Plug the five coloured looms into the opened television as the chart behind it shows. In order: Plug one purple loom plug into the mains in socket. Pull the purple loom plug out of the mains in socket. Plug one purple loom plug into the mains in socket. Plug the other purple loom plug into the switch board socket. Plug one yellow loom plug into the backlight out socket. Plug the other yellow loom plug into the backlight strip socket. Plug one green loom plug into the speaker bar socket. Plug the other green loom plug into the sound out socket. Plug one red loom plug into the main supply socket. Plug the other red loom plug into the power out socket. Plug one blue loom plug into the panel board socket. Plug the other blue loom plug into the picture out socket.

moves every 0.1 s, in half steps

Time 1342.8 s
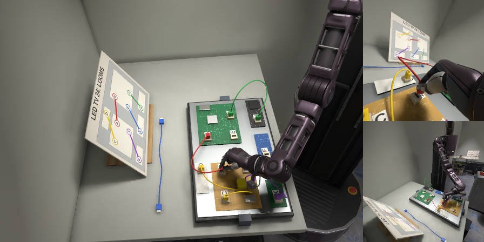C551 R519735390450586510448461576000t513534605i514544606m506538553r491536547l481535543e589677417

hold
hold
hold
R502496501498500501500e509500498
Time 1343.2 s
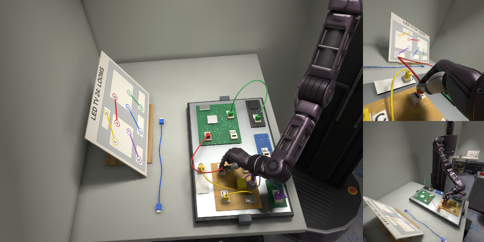C551 R519735390450586510448461576000t513534605i514544606m506538553r491536547l481535543e589677417

R503496505488498505500e526520518
R506496508477496508500
R508496509468494509500t501513496i503486495e538546555
R507496511467494511500t501515495i503484494e526540560
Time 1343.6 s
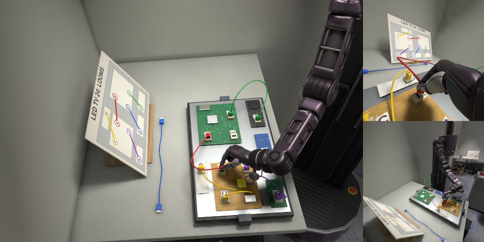C551 R519734390446584494448472580000t513534605i514544606m506538553r491536547l481535543e595683423

R505500510467492511500t501513496i503486495e517534562
R504502507468492509500e514528558
R503502509468494509500t500512496i502488496e507526559
R506502508470494508500e504520556
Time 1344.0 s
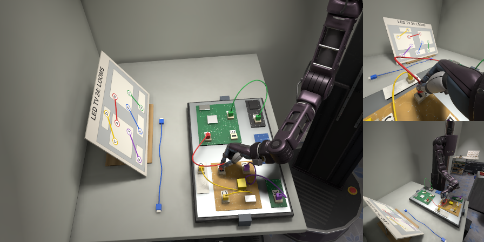C551 R520734392441576473445487583000t513534605i514543606m506538553r491536547l481535543e598689435

R505500506480496504500e502512536
R503500503491498502500
hold
hold
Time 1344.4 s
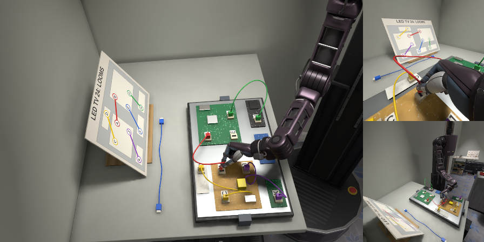C551 R520734392441574467444492582000t513533605i514543605m506538553r491536547l481535543e598691440

hold
hold
R504500495
R505502489502500501500
